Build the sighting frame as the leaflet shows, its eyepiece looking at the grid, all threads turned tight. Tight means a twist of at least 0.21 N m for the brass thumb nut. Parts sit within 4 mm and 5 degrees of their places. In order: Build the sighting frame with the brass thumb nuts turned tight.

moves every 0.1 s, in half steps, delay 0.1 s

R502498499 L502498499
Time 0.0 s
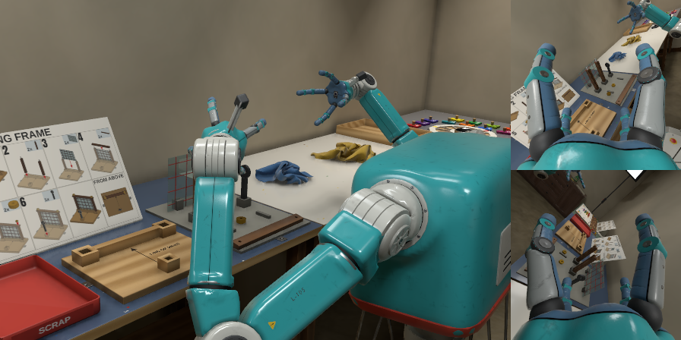C517 R547567646431507428428493569126t500427623i572500623m500572623r428500623e627609650 L487563514503507600591460500126t500573623i573500623m500427623r427500623e493620423

R502492499 L502492499
R502480499e499486498 L502482499e501486502
R502466499e498470497 L503468498e504474502
R503454498e498458497 L503456498e503462501
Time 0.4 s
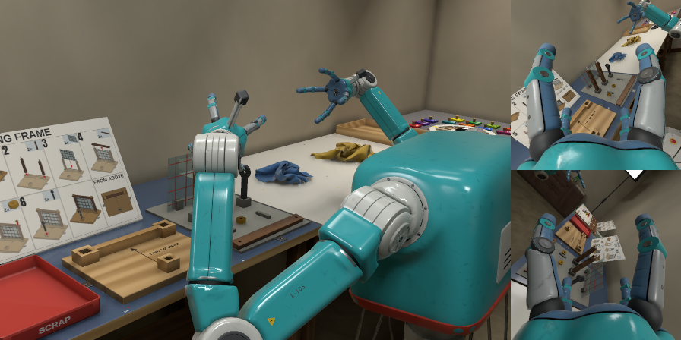C517 R547564646431507428428494569126t500427623i572500623m500572623r428500623e627608650 L487560514503507600591459500126t500573623i573500623m500427623r427500623e492619423

R503448498e496454498 L502446499e498452501
R502444499e496450498 L500444500e496448501
R500450500e499454498 L502452499e500456500
R502458499e501458497 L502458499e503462501
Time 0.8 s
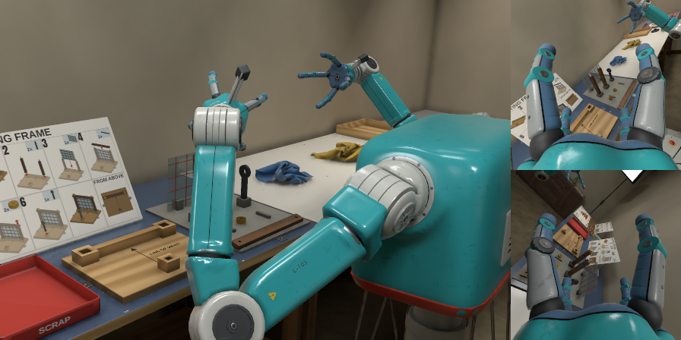C517 R547553646431507428428494569126t500427623i572500623m500572623r428500623e626597650 L487549514503507600591459500126t500573623i573500623m500427623r427500623e492608423

R502456499e501458497 L502456499e503460501
R500458500e501458497 L502456499e503460498
R499458498e501460497 L502458499e503460498
R502460499e501462497 L500460500e504462499
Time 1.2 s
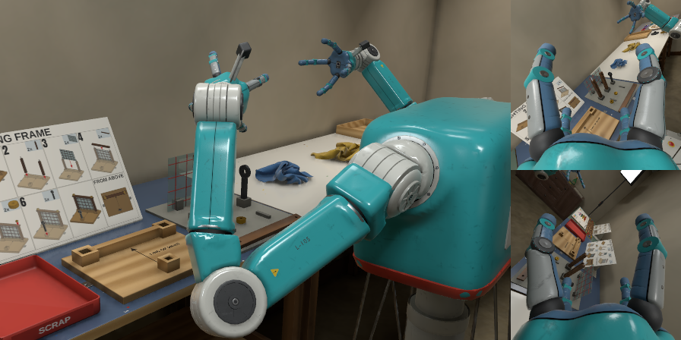C517 R547544646431507428428494569126t500427623i572500623m500572623r428500623e626588649 L487540513503507600591459500126t500573623i573500623m500427623r427500623e492599423

R502458499e501460497 L500458500e503460501
R500460500e501460497 L500460500e504464499
R500470500e502468496 L502472499e511472498
L501486497
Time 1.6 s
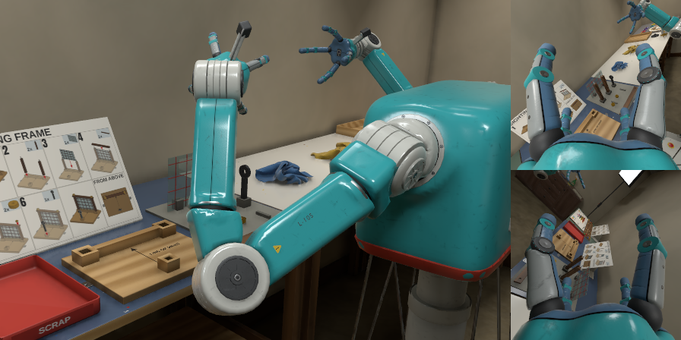C517 R547536646431507428428493569126t500427623i572500623m500572623r428500623e626579649 L487532514503507600591459500126t500573623i573500623m500427623r427500623e493591423

R502496499
L500496500
hold
hold
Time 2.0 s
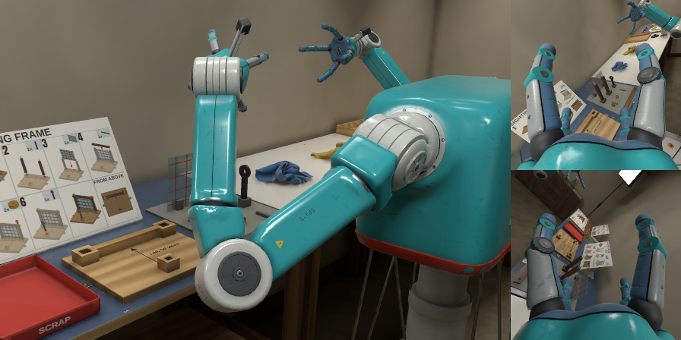C517 R547536647431507428428494569126t500427623i572500623m500572623r428500623e626577648 L487531514503507600591459500126t500573623i573500623m500427623r427500623e494589423

hold
B493500493
B479500480
B467501467
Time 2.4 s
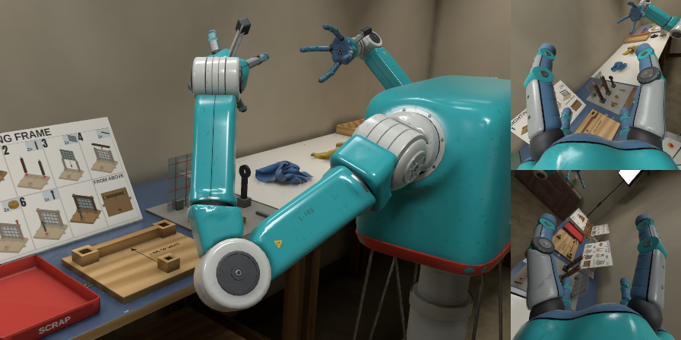C517 R549536646430507429428494570126t500427623i572500623m500572623r428500623e628577647 L487532514504507600591459499126t500573623i573500623m500427623r427500623e494589423

B463500462
R505496496 L504498499 B469498467
B483498475
R494502508 L494500508 B501498479
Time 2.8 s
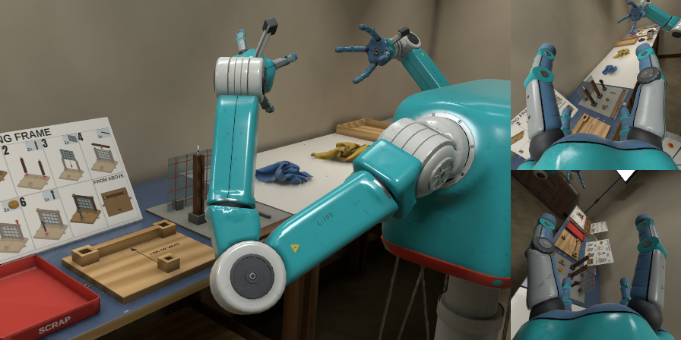C517 R573535639425507435434493575126t500427623i572500623m500572623r428500623e648577635 L500531513512507599591460492126t500573623i573500623m500427623r427500623e498589422

B519498476
B534498468
B546498461
B552498455
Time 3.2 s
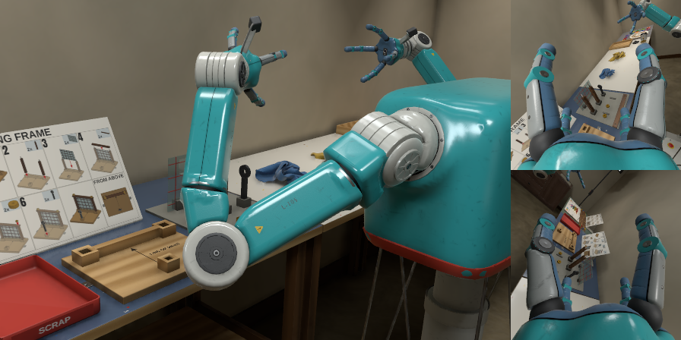C517 R578535651419507442441493581126t500427623i572500623m500572623r428500623e655577637 L494531531521507598590460484126t500573623i573500623m500427623r427500623e487589437

B553497453
B548497461
B537496476
B523495494
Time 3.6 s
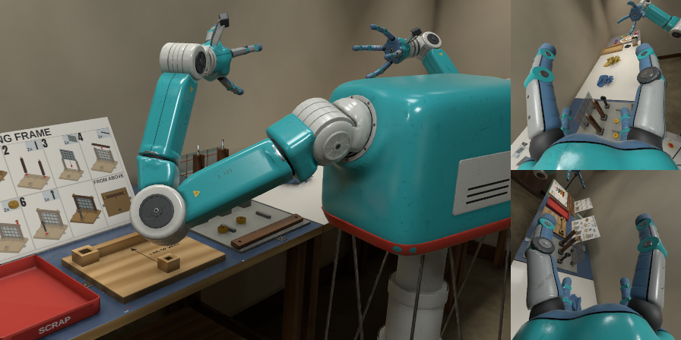C517 R586536670411507456455494589126t500427623i572500623m500572623r428500623e660577644 L484532566536507593586459469126t500573623i573500623m500427623r427500623e462589474

R504494491 L504494488
L505494486
R502494494
hold
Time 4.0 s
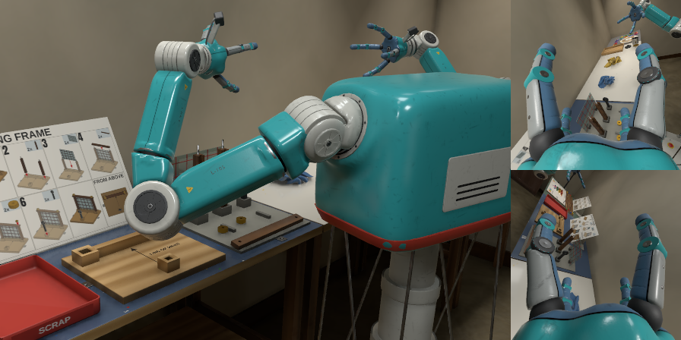C517 R584535672411507455455493589126t500427623i572500623m500572623r428500623e659577648 L482531567536507593586460470126t500573623i573500623m500427623r427500623e458589480

hold
hold
hold
hold
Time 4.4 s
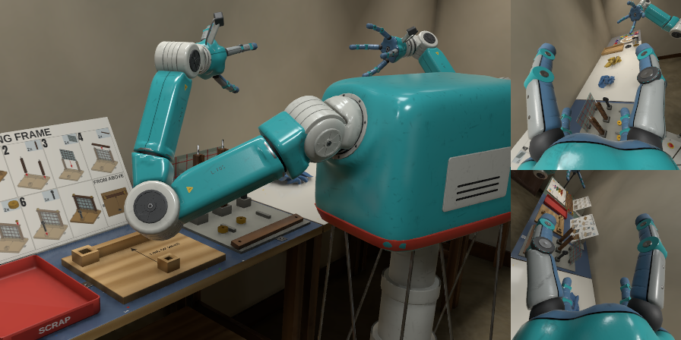C517 R583535673411507455454494589126t500427623i572500623m500572623r428500623e658577648 L482531567536507593586459470126t500573623i573500623m500427623r427500623e459589480

R500498500
hold
B500500500 E507501
E530503
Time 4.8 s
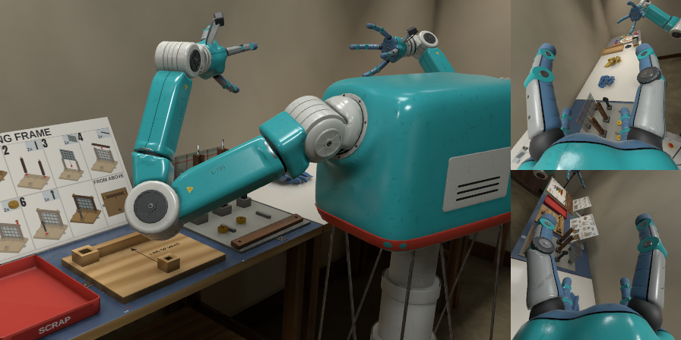C517 R583535673411507455454494589126t500427623i572500623m500572623r428500623e658577648 L482531567536507593586459470126t500573623i573500623m500427623r427500623e459589480

E560506
E585509
E590509
E573507
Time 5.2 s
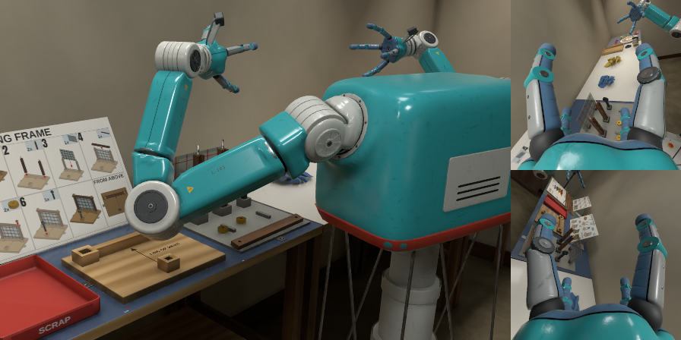C517 R583535673411507455455494589126t500427623i572500623m500572623r428500623e658577648 L482531567536507593586459470126t500573623i573500623m500427623r427500623e459589479

hold
hold
hold
hold
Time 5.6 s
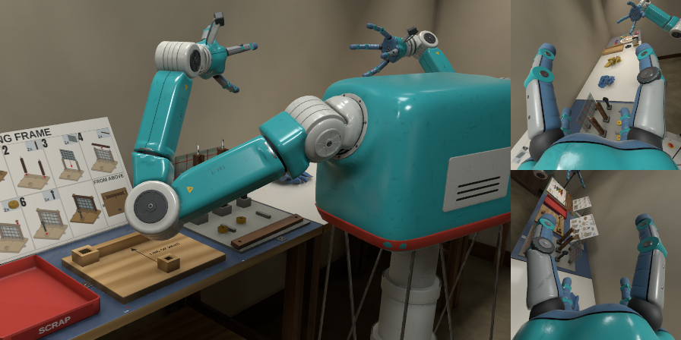C517 R583535673411507455454494589126t500427623i572500623m500572623r428500623e658577648 L482531567536507593586459470126t500573623i573500623m500427623r427500623e459589480

hold
hold
hold
Li501500500r499500500
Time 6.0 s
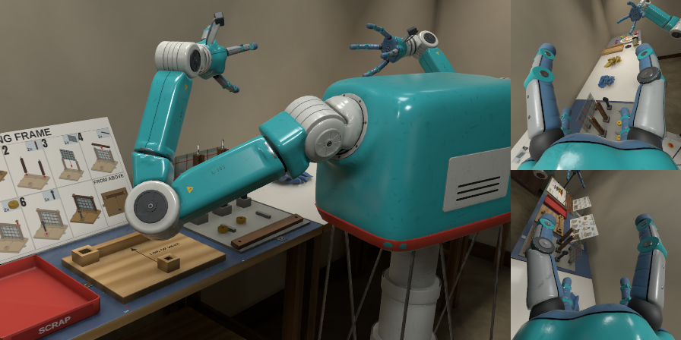C517 R583535673411507455454494589126t500427623i572500623m500572623r428500623e658577648 L482531567536507593586459470126t500573623i573500623m500427623r427500623e459589480

Li507500497r493500497
Li513500493r487500493
Li519500488r481500488
hold
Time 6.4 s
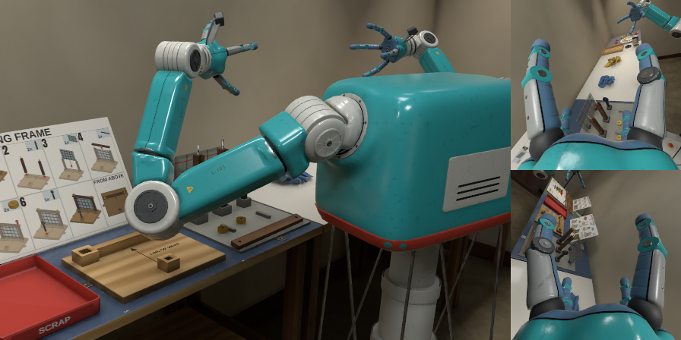C517 R583535673411507455454494589126t500427623i572500623m500572623r428500623e658577648 L482531567536507593586459470126t500573623i581500619m500427623r419500619e459589480

Li511500492r489500492
Li506500495r494500495
hold
hold
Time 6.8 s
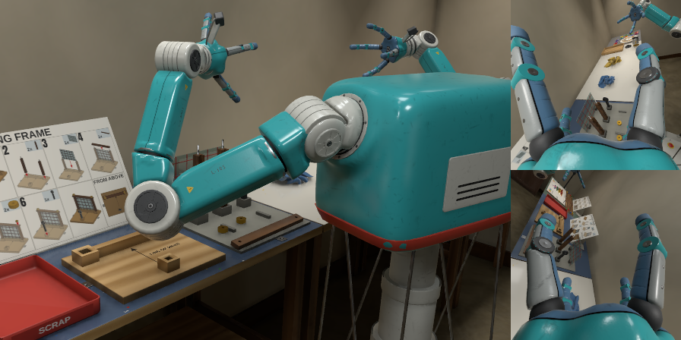C517 R583535673411507455454494589126t500427623i572500623m500572623r428500623e658577648 L482531567536507593586459470126t500573623i595500609m500427623r405500609e459589480

L492500511497502504500t500493500m500508500
L481504524494504510500t500488500m500512500
L468514542489508517500t500489500m500511500
L458528558484512524500t500491499m500511499
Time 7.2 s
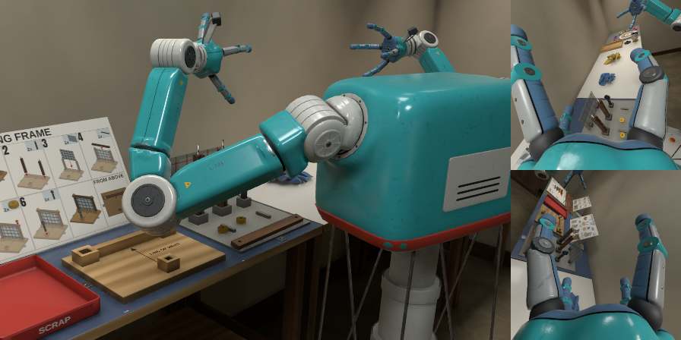C517 R583535673411507455455494589126t500427623i572500623m500572623r428500623e658577648 L479532571537512592588463469113t500563624i596500609m500437624r404500609e457587481

L451550566481514533500t500494500m500511500
L450570567478518536500t500495500m500511500
L457590559478520536500t500495500m500512500
L463604549477522534500t500494500m500512500
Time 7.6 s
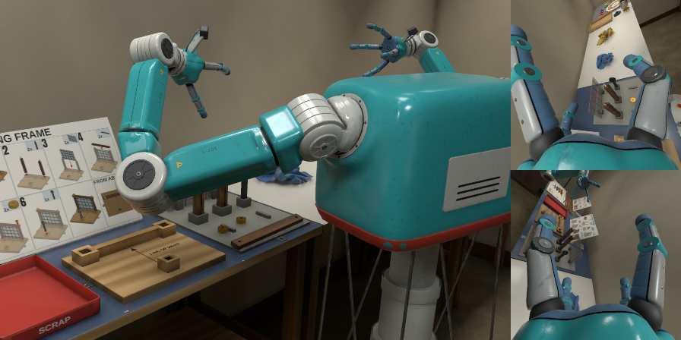C517 R583535673411507455455494589126t500427623i572500623m500572623r428500623e658577648 L469546585543535583590479462092t500555623i596500608m500449623r404500609e453580490

L470610541477524534500t500492500m500512500
L472614537477526534500t500492500m500512500
L476614535478528532500t500492500m500511500
L477612534480528531500t500492500m500505500
